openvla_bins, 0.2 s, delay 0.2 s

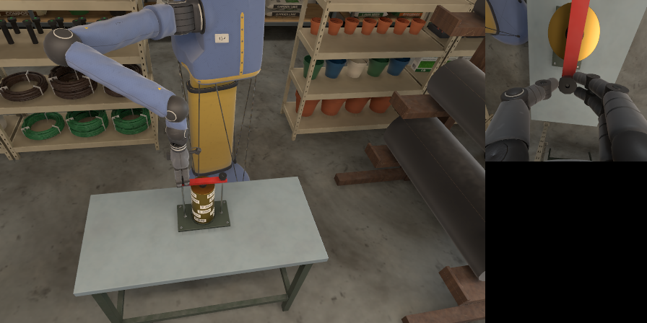R -256 67 1338, -8 68 73, 25 72 -64, 27, tips 0 -25 177, 15 22 178, -15 26 178. Base. Camera 1345, 8 -68 -73

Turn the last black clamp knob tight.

127 103 120 128 128 128 105 128 116 128 128 143 128 128 139 128 128 128 128
